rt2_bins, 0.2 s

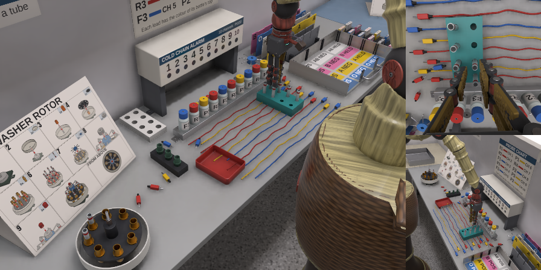R 382 -475 111, -1 -1 -100, 35 94 -1, 24. Base. Camera 175 729 871, 29 -70 -65, -93 -38 0

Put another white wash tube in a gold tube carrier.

0 129 129 115 128 128 128 209 128 128 128
